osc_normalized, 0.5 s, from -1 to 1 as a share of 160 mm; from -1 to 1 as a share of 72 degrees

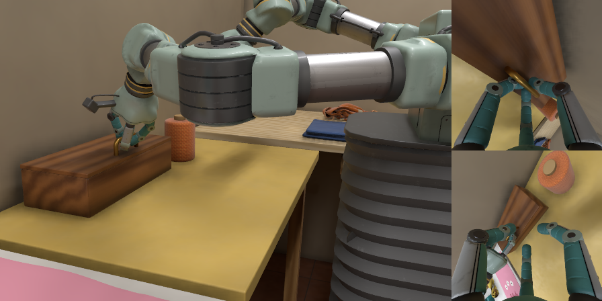R 566 -43 219, 66 13 -74, -75 0 -66, 42, tips 0 -29 146, 25 15 147, -25 14 146. L 670 113 108, 46 -38 -81, 87 -1 50, 7, tips 0 12 147, 8 -5 145, -10 -7 145. Base. Camera 194 874 316, 31 -92 -25, -95 -32 3

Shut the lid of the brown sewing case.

[0.000, 0.000, 0.000, 0.000, 0.000, 0.000, 0.41, 0.000, 0.000, 0.000, 0.000, 0.000, 0.000, 0.000, 0.000, 0.000, -0.008, -0.003, -0.025, 0.000, 0.000, 0.000, 0.89, 0.000, 0.007, 0.005, 0.006, -0.004, 0.003, -0.004, -0.003, 0.008, 0.000, 0.000, 0.000]
